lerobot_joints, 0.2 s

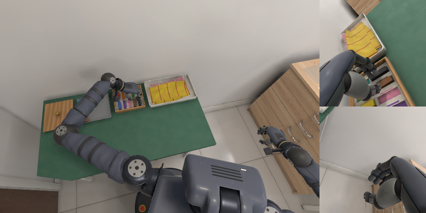R joints 86 91 -82 137 -115 53 -140, 442 -300 111, 17 4 -99, 95 25 17, 25, tips 15 27 125, 21 67 125, 4 67 125, -12 67 121, -28 69 109. L joints 76 84 -77 95 118 -65 -55, 471 420 60, 0 0 -100, -53 85 0, 17, tips 15 -31 125, 24 -62 125, 6 -63 125, -10 -40 63, -21 -39 56. Torso joints 529. Base. Camera 20 145 924, 46 11 -88, 30 -95 3
{"right_j1.pos": 85.7, "right_j2.pos": 91.3, "right_j3.pos": -81.9, "right_j4.pos": 136.7, "right_j5.pos": -115.1, "right_j6.pos": 53.5, "right_j7.pos": -140.4, "right_grip.pos": 26, "right_thumb_x.pos": 15.0, "right_thumb_y.pos": 26.9, "right_thumb_z.pos": 124.5, "right_index_x.pos": 20.9, "right_index_y.pos": 66.9, "right_index_z.pos": 125.0, "right_middle_x.pos": 3.9, "right_middle_y.pos": 66.7, "right_middle_z.pos": 125.4, "right_ring_x.pos": -12.3, "right_ring_y.pos": 67.2, "right_ring_z.pos": 121.3, "right_little_x.pos": -27.7, "right_little_y.pos": 69.1, "right_little_z.pos": 109.3, "left_j1.pos": 76.2, "left_j2.pos": 84.5, "left_j3.pos": -77.4, "left_j4.pos": 94.8, "left_j5.pos": 118.0, "left_j6.pos": -65.5, "left_j7.pos": -54.9, "left_grip.pos": 18, "left_thumb_x.pos": 15.0, "left_thumb_y.pos": -30.7, "left_thumb_z.pos": 124.7, "left_index_x.pos": 23.6, "left_index_y.pos": -62.1, "left_index_z.pos": 125.3, "left_middle_x.pos": 6.0, "left_middle_y.pos": -63.3, "left_middle_z.pos": 125.4, "left_ring_x.pos": -9.7, "left_ring_y.pos": -40.4, "left_ring_z.pos": 63.4, "left_little_x.pos": -21.3, "left_little_y.pos": -39.1, "left_little_z.pos": 56.2, "t1.pos": 529.1, "forward.pos": 0.0, "left.pos": 0.0, "turn_left.pos": 0.0}

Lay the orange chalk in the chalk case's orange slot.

{"right_j1.pos": 85.7, "right_j2.pos": 91.4, "right_j3.pos": -81.9, "right_j4.pos": 136.7, "right_j5.pos": -115.1, "right_j6.pos": 53.4, "right_j7.pos": -140.5, "right_grip.pos": 26, "right_thumb_x.pos": 15.4, "right_thumb_y.pos": 26.3, "right_thumb_z.pos": 124.0, "right_index_x.pos": 20.9, "right_index_y.pos": 66.9, "right_index_z.pos": 125.0, "right_middle_x.pos": 3.9, "right_middle_y.pos": 66.7, "right_middle_z.pos": 125.3, "right_ring_x.pos": -12.3, "right_ring_y.pos": 67.2, "right_ring_z.pos": 121.3, "right_little_x.pos": -27.6, "right_little_y.pos": 69.3, "right_little_z.pos": 109.3, "left_j1.pos": 76.3, "left_j2.pos": 84.4, "left_j3.pos": -77.2, "left_j4.pos": 94.8, "left_j5.pos": 117.9, "left_j6.pos": -65.8, "left_j7.pos": -54.7, "left_grip.pos": 18, "left_thumb_x.pos": 15.1, "left_thumb_y.pos": -30.6, "left_thumb_z.pos": 124.6, "left_index_x.pos": 23.6, "left_index_y.pos": -63.1, "left_index_z.pos": 125.3, "left_middle_x.pos": 6.0, "left_middle_y.pos": -63.6, "left_middle_z.pos": 126.1, "left_ring_x.pos": -9.7, "left_ring_y.pos": -40.5, "left_ring_z.pos": 66.3, "left_little_x.pos": -21.4, "left_little_y.pos": -39.1, "left_little_z.pos": 58.6, "t1.pos": 529.1, "forward.pos": 0.0, "left.pos": 0.0, "turn_left.pos": 0.0}
